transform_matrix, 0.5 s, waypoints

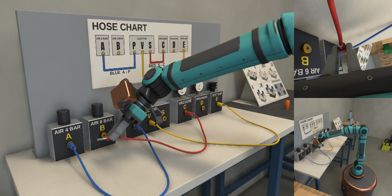R 667 308 76, 22 67 -70, -95 32 1, 15. Camera 50 640 350, 77 -59 -22, -61 -79 -2
matrix: -0.229 -0.948 0.222 0.667 -0.666 0.319 0.675 0.308 -0.710 0.006 -0.704 0.076; gripper: 0.015

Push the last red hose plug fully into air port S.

matrix: -0.577 -0.579 0.576 0.652 -0.412 0.816 0.406 0.147 -0.705 -0.003 -0.709 0.108; gripper: 0.000
